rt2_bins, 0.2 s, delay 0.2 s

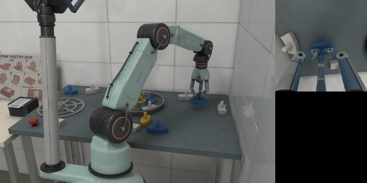R 467 -306 77, 0 0 -100, 60 80 0, 9, tips 0 -12 146, 11 7 146, -12 7 146. Base. Camera -802 -294 600, 90 23 -37, 23 -97 -2

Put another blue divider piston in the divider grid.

0 135 161 136 127 128 124 255 128 128 128 128 128 128 128 128 128 128 128 128
